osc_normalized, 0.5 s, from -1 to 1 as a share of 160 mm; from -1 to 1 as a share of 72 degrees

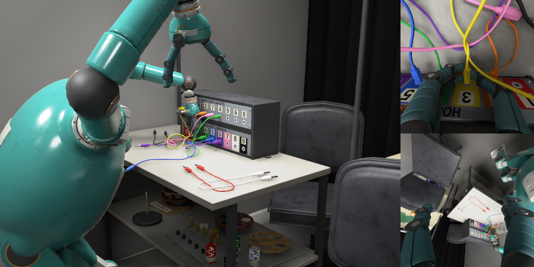R 278 -403 392, 25 25 -94, -83 55 -7, 126, tips 0 -75 146, 12 74 147, -12 74 147. L 542 474 43, 11 -1 -99, -28 96 -4, 7, tips 0 13 145, 12 -12 146, -12 -12 147. Base. Camera -17 -1314 490, 30 92 -23, 95 -31 0

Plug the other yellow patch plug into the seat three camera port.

[0.000, 0.000, 0.000, 0.000, 0.000, 0.000, -1.00, 0.000, 0.000, 0.000, 0.000, 0.000, 0.000, 0.000, 0.000, 0.000, 0.050, 0.018, 0.000, 0.000, 0.000, 0.000, 1.00, 0.000, 0.000, 0.000, 0.000, 0.000, 0.000, 0.000, 0.000, 0.000, 0.000, 0.000, 0.000]
